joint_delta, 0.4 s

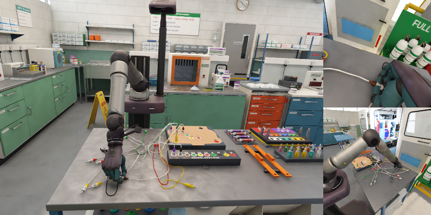R joints 17 60 14 76 24 6 -20, 736 -37 -5, 9 26 -96, 98 -21 3, 0, tips 18 35 105, 19 55 107, 7 44 66, -10 40 59, -21 39 53. Torso joints 700. Base. Camera 1384 43 506, -95 9 -30, 7 100 5

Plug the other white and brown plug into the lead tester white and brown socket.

R384456371555575460611501t500508496i501491495m500500498r500501499l500501498 B500500500
